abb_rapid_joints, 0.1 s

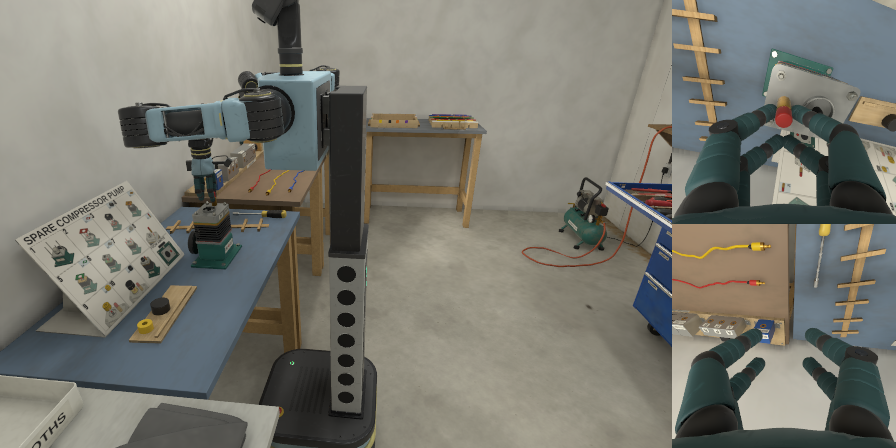R joints 80 106 -77 138 75 -80 -56, 369 -411 326, 32 -19 -93, 2 98 -19, 44, tips 19 -30 131, 19 30 131, -19 30 131, -19 -30 131. L joints 86 10 -102 101 -96 79 -162, 363 -45 208, 0 0 -100, -26 96 0, 12, tips 18 14 131, 19 -14 131, -19 -7 128, -19 5 128. Torso joints 826. Base. Camera -204 1111 667, 11 -90 -42, -99 -12 0
T_ROB_R: MoveAbsJ [79.6,105.7,-76.6,138.1,74.6,-80.3,-56.0], vmax, fine, tool0;
T_ROB_R: g_MoveTo 43.6;
T_ROB_R: Set_thumb [18.8,-29.9,130.7];
T_ROB_R: Set_index [18.6,29.9,131.2];
T_ROB_R: Set_middle [-18.6,29.6,131.0];
T_ROB_R: Set_ring [-18.6,-30.2,131.1];
T_ROB_L: MoveAbsJ [86.4,9.9,-101.5,101.4,-96.3,78.8,-162.2], vmax, fine, tool0;
T_ROB_L: g_MoveTo 11.7;
T_ROB_L: Set_thumb [18.2,13.8,130.6];
T_ROB_L: Set_index [18.6,-14.1,131.4];
T_ROB_L: Set_middle [-18.6,-6.6,127.9];
T_ROB_L: Set_ring [-18.6,5.2,127.7];
Set_torso [825.6];
Set_base [0.0,0.0,0.0];

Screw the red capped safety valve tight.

T_ROB_R: g_MoveTo 43.9;
T_ROB_R: Set_thumb [18.8,-30.5,130.7];
T_ROB_R: Set_index [18.6,30.2,131.2];
T_ROB_R: Set_middle [-18.6,29.8,131.0];
T_ROB_R: Set_ring [-18.6,-30.3,131.1];
T_ROB_L: MoveAbsJ [86.3,10.0,-101.3,101.3,-96.0,78.9,-162.3], vmax, fine, tool0;
T_ROB_L: g_MoveTo 16.2;
T_ROB_L: Set_thumb [18.2,16.9,130.6];
T_ROB_L: Set_index [18.6,-17.2,131.4];
T_ROB_L: Set_middle [-18.6,-9.6,127.9];
T_ROB_L: Set_ring [-18.6,8.3,127.7];
Set_base [0.1,-0.1,0.0];
